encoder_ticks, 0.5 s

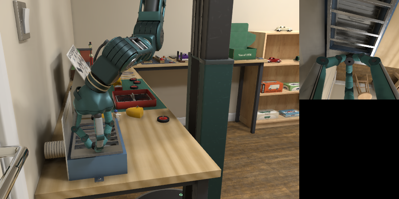R joints -69 22 70 -39 -87 -97, 303 381 87, 0 1 -100, -97 23 0, 19, tips 0 -18 151, 16 9 152, -15 9 152. Torso joints 809. Base. Camera 237 1001 401, -11 -95 -30, -99 12 0
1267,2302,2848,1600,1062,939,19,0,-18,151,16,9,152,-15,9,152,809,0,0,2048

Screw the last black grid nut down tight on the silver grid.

1305,2504,2481,1769,799,1599,5,0,-7,146,2,-1,144,-2,1,144,809,0,0,2048
